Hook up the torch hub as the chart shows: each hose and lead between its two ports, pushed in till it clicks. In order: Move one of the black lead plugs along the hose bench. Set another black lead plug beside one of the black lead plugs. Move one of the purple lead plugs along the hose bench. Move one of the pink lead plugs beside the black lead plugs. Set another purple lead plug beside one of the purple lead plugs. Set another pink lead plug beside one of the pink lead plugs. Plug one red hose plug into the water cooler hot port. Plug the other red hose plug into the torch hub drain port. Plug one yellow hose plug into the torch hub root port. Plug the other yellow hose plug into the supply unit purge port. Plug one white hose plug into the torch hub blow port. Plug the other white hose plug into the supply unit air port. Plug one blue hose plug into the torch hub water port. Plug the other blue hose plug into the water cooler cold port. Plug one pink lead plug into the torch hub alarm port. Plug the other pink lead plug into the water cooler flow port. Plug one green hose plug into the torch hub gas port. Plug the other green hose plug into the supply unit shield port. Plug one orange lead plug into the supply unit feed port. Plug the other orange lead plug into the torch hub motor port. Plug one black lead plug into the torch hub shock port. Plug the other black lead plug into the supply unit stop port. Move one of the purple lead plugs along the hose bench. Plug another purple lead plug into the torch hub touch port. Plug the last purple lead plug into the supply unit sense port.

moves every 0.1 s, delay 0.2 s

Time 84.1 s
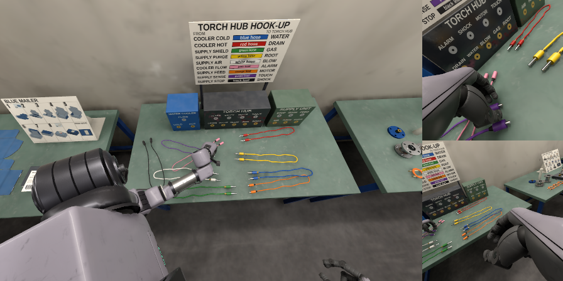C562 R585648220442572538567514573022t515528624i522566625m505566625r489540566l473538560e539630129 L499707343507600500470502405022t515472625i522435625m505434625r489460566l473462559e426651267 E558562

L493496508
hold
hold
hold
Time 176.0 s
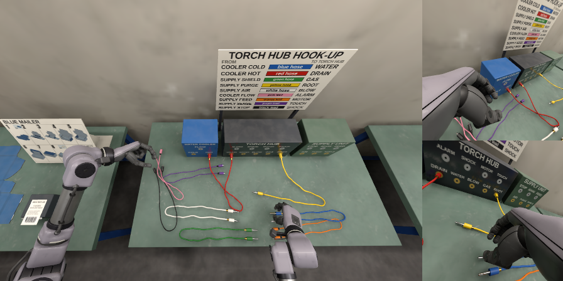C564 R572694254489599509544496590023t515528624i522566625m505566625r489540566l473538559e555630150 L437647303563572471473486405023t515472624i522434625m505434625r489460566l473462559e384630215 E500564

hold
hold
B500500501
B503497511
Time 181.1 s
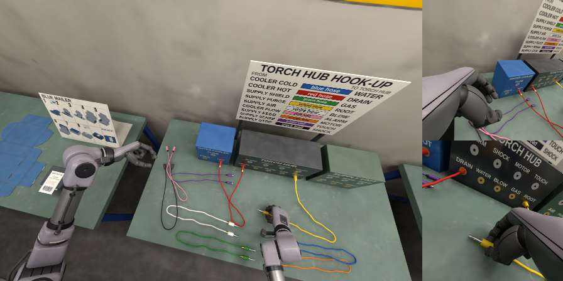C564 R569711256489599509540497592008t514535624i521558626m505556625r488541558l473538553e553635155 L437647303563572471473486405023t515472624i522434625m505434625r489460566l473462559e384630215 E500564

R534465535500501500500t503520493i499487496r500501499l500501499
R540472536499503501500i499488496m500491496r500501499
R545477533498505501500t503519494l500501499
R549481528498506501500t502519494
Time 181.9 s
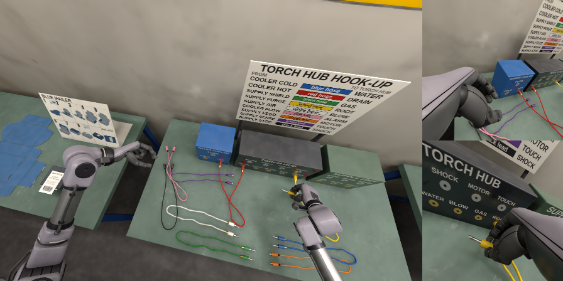C564 R601690279487599506551502586009t514533625i521558626m505556626r488543556l472540551e604627174 L437647303564572471473486405023t515472624i522434625m505434625r489460566l473462559e384630215 E500564

R543501495495517504500
R539503492494518505500
R535504490494519505500
R531504488495520505500
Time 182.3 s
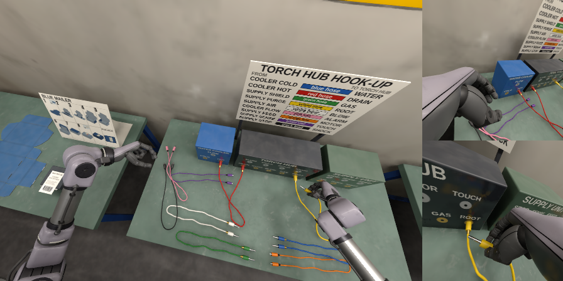C564 R622690278481598502571513569009t514533625i521558626m505556625r488543556l472540551e621613182 L437647303564572471473486405023t515472624i522434625m505434625r489460566l473462559e384630215 E500564

R529505486495521506500
R527505485495521507500
R526506485496521508500
R525506484497521508500
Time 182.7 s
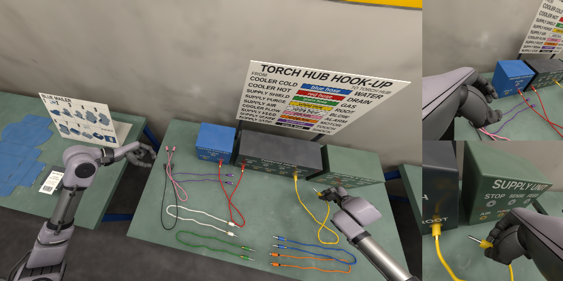C564 R633692273473596502585523547009t514533625i521558626m505556625r488543556l472540551e629602187 L437647303564572471473486405023t515472624i522434625m505434625r489460566l473462559e384630215 E500564

R524507486497521508500
R524508488498521508500
R525510491498521509500
R525512494499521508500
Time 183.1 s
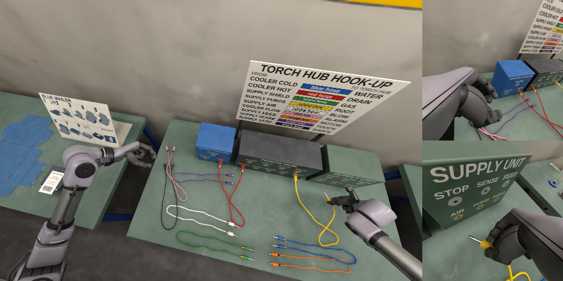C564 R643695267463593508592535517008t514533625i521558626m505556625r488543556l472540551e633594191 L437647303564572471473486405023t515472624i522434625m505434625r489460566l473462559e384630215 E500564

R521513501500519507500
R516515505500516506500
R510512509500511505500
R504509508500507503500
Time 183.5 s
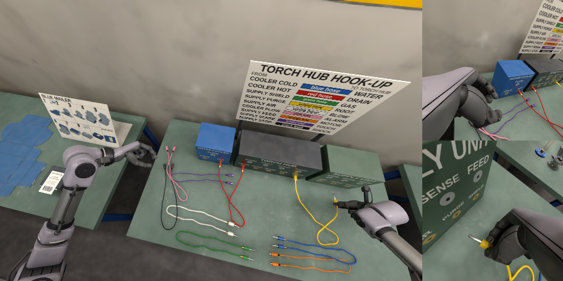C564 R654701267455587520587548488008t514534625i521558626m505555625r488543556l472540551e630604192 L437647303563572471473486405023t515472624i522434625m505434625r489460566l473462559e384630215 E500564

R502504505
R500502501500501500500
hold
R500500500
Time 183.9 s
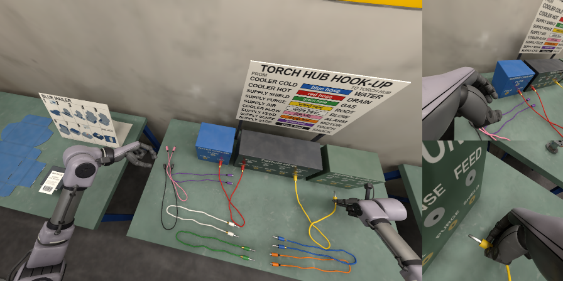C564 R655703269454586523585550483008t514534625i521558626m505555625r488543556l472540551e627610194 L437647303563572471473486405023t515472624i522434625m505434625r489460566l473462559e384630215 E500564

hold
hold
hold
hold
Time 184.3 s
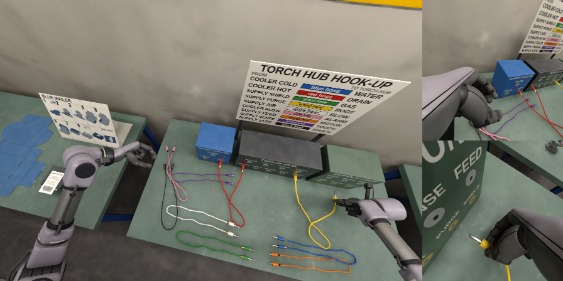C564 R655703269454586524585550483008t514534625i521558626m505555625r488543556l472540551e626610194 L437647303563572471473486405023t515472624i522434625m505434625r489460566l473462559e384630215 E500564

hold
hold
hold
hold
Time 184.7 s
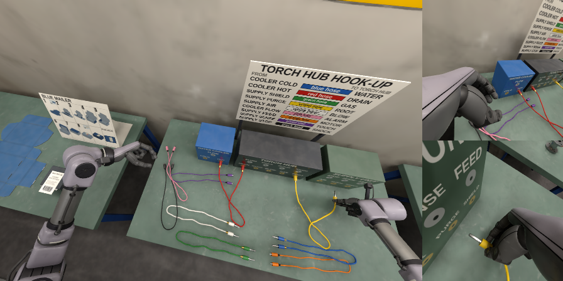C564 R655703269454586524585550483008t514534625i521558626m505555625r488543556l472540551e626610194 L437647303563572471473486405023t515472624i522434625m505434625r489460566l473462559e384630215 E500564

hold
hold
hold
hold
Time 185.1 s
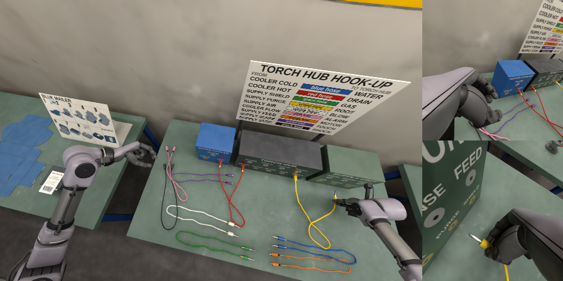C564 R655703269454586524585550483007t514534625i521558626m505554624r488543556l472540551e626610194 L437647303563572471473486405023t515472624i522434625m505434625r489460566l473462559e384630215 E500564

hold
hold
R503500506498499500500
R504500512496498500500
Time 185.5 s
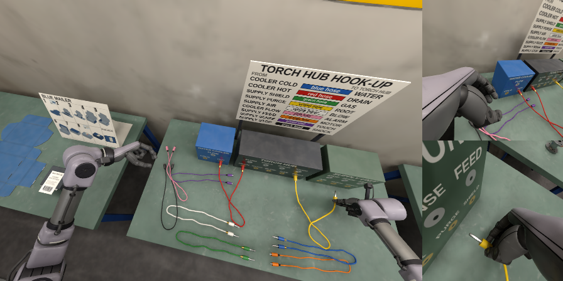C564 R655703269454586524585550483007t514534625i521558626m505554624r488543556l472540551e626610194 L437647303563572471473486405023t515472624i522434625m505434625r489460566l473462559e384630215 E500564

R504500518496498501500
R504501518497499501500
R503501515498499500500
R501500511
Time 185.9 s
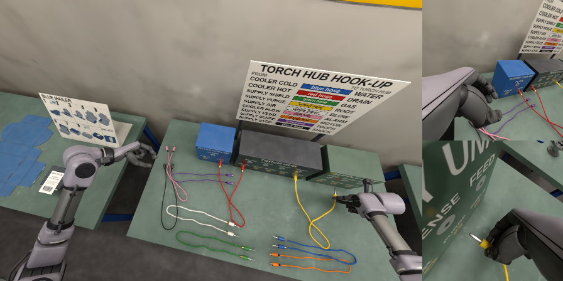C564 R656703275453586518585550482007t514534625i521558626m505554624r488543556l472540551e622618202 L437647303563572471473486405023t515472624i522434625m505434625r489460566l473462559e384630215 E500564

R501500508
R502500507t502515495i499491497m500496498
R502500506t502513496i499492497m500497499
R501500506
